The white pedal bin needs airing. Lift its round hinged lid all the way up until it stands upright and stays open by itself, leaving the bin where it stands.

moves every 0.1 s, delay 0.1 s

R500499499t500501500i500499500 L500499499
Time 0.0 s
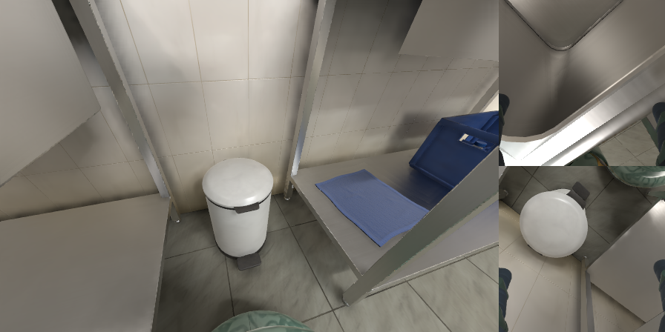C537 R497485325500600500451500413083t500451596i500549597e556431304 L432457267500600500549500587083t500550596i500451597e419426207

R500502502501498500500t500509500i500488500
R498508507502496499500t500512500
R496518514503492499500t500511499i500490499
R494529521505488499500t500508499i500490499
R493537523507485498500t500506500i500496500
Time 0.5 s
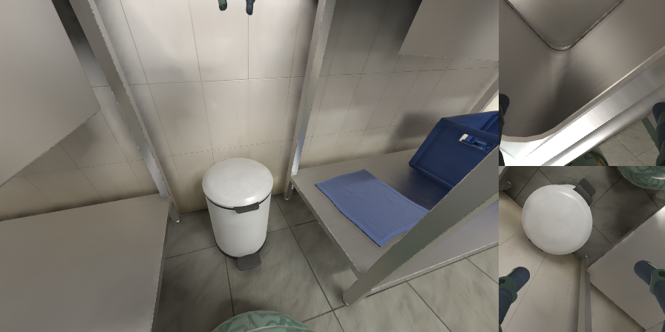C537 R495491331501600504459504409062t500463596i500536597e554433308 L432457267500600500549500587083t500550596i500451597e419426207

R493542522508484498500t500505500i500495500
R495545518509485499500t500499501i500492500 L501500498
R497546514510485500500t500511500i500474495
R499547510510485501500t500501500i500499500
R501548506511485501500t500500499i500502500
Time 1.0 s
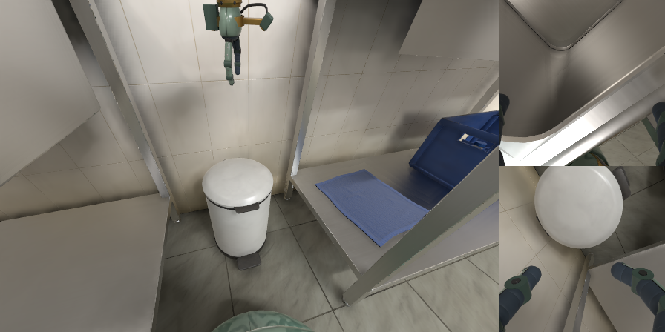C537 R492516341500598520487520403035t500472597i500518595e547442320 L432457267500600500549500587083t500550596i500451597e419426207

R503548502512485501500t500497499i500512501
R504547498512486501500
R506546495512486501500
R508544493512486502500
R510542491512486503500
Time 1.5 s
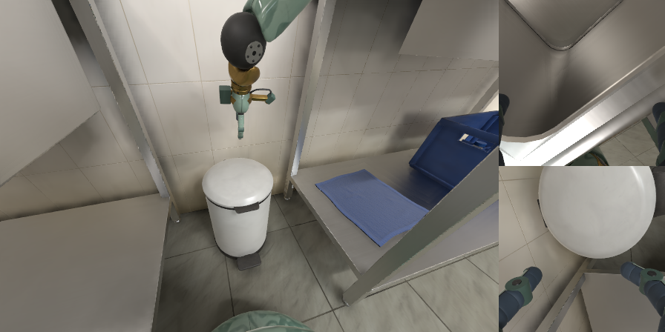C537 R494543342490592538513539409048t500470596i500529596e544457328 L432457267500600500549500587083t500550596i500451597e419426207

R511540490512486503500
R512538489513485503500
R514537487513485503500
R515534487512486503500
R516532487511486503500
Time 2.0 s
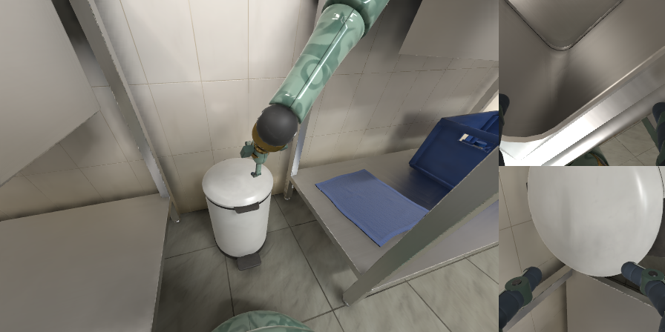C537 R501565336473580553532559426048t500470596i500529596e543475329 L432457267500600500549500587083t500550596i500451597e419426207

R516530486511485504500
R517528486511485504500
R518525487510485504500
R518522487510486504500
R514517489508489503500
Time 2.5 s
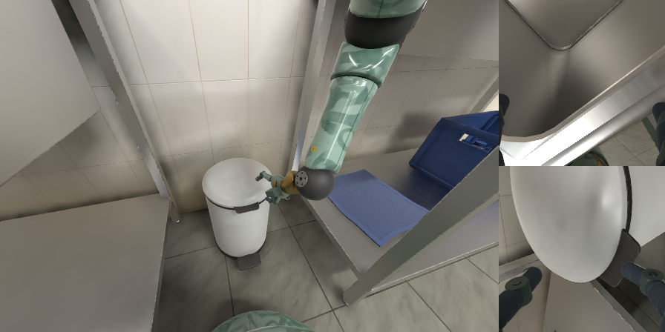C537 R510581329452567557545574450048t500470596i500529596e544492324 L432457267500600500549500587083t500550596i500451597e419426207

R510511493505492502500
R505505496503495502500
R502501498
R501500499500500500500
hold
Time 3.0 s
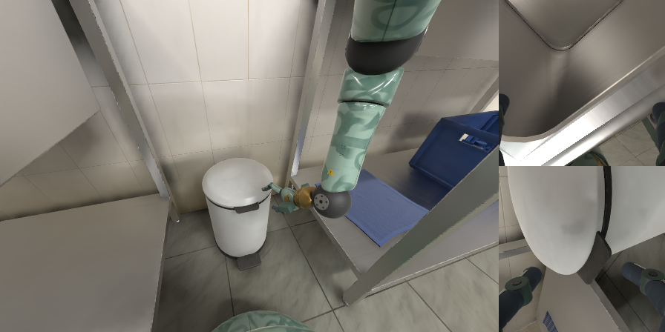C537 R514585326444561556547579460048t500470596i500529596e545499320 L432457267500600500549500587083t500550596i500451597e419426207

R500499500
hold
hold
R500498500
hold
R500498499
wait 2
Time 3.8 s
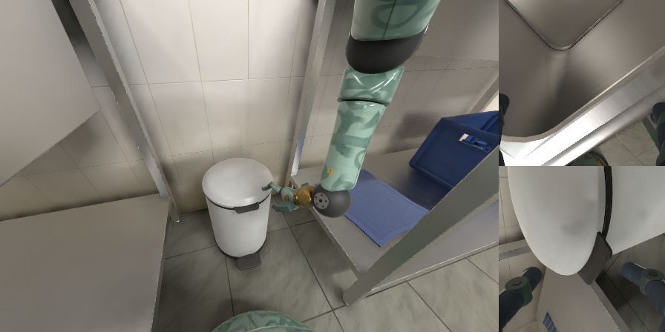C537 R514585326444561556547579460048t500470596i500529596e545499321 L432457267500600500549500587083t500550596i500451597e419426207

R497503499
R493508499
R489513500
R485516500
R483515502501500501500
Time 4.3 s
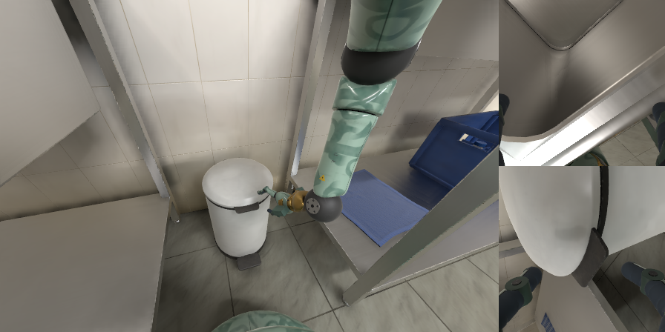C537 R510589326444561556547579460048t500470596i500529596e544502319 L432457267500600500549500587083t500550596i500451597e419426207

R483512503
R485508505
R487506506
R487503506
R488500506
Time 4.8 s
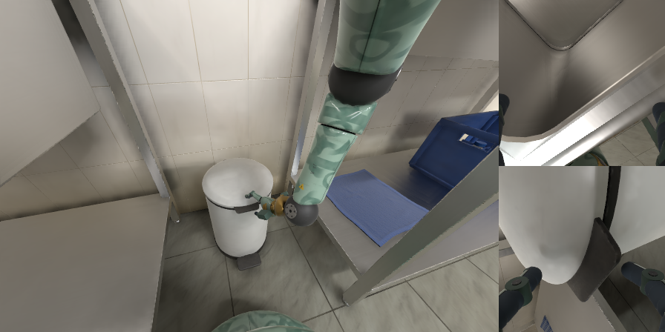C537 R501595329443561556546580461048t500470596i500529596e541509317 L432457267500600500549500587083t500550596i500451597e419426207

R491498505
R494498504
R497499502
hold
hold
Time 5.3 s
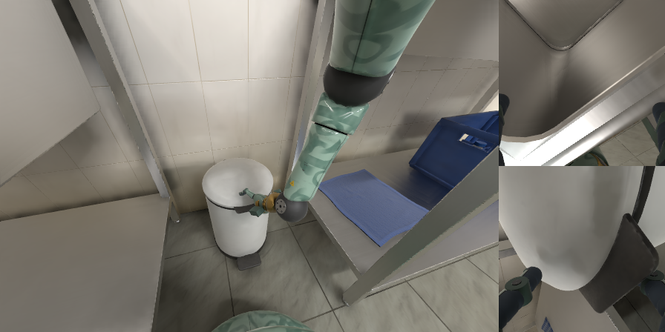C537 R498595331443561556546580461048t500470596i500529596e539509317 L432457267500600500549500587083t500550596i500451597e419426207

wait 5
R500494499501500500500
R500487499
R500479500502500501500
R499472501502499502500e503480512
R498463503503499502500
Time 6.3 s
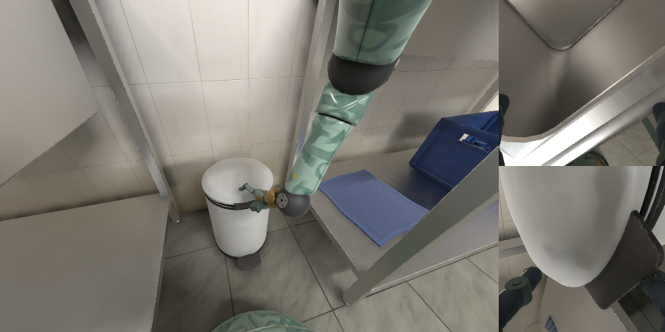C537 R498588331443559557546581463050t500470596i500531596e540506319 L432457267500600500549500587083t500550596i500451597e419426207

R497456506503499501500i500498501
R497454510503499501500i500496501
R496453514504499502500
R495453518504499503500i500494500
R494455521504499502500i500494500
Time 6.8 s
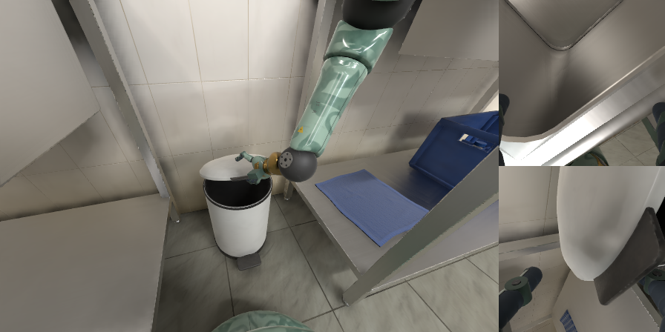C537 R496565337440554559544584468051t500470596i500533597e543487327 L432457267500600500549500587083t500550596i500451597e419426207

R493457525504500502500i500493500
R492459529504500502500
R491463532504499502500i500493500
R491466535504499502500i500494499
R490469537504499502500i500494499
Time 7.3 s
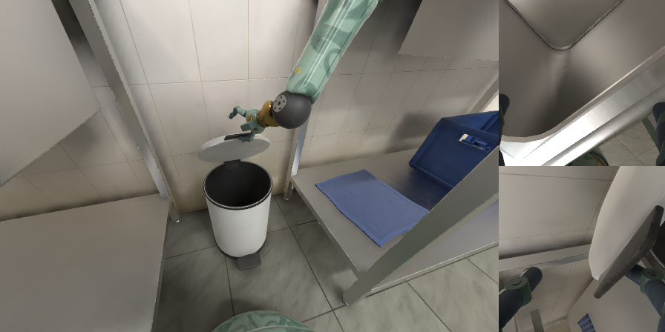C537 R491543353437547562541588475048t500470596i500529597e543466329 L432457267500600500549500587083t500550596i500451597e419426207

R489472540504499502500
R489476542504499502500
R489480543504499502500i500497500
R489485541504500502500i500498500
R490490537504500502500i500499500
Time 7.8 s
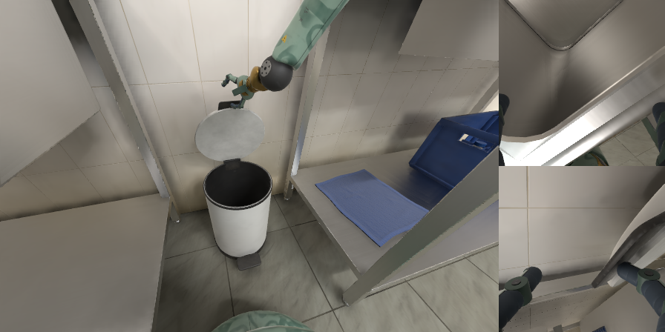C537 R485530376435540564538591482045t500470596i500526596e543460329 L432457267500600500549500587083t500550596i500451597e419426207

R491494531503499502500
R493496526502499501500i500501500
R495497521502500501500i500503500
R496499516
R497500511501500500500
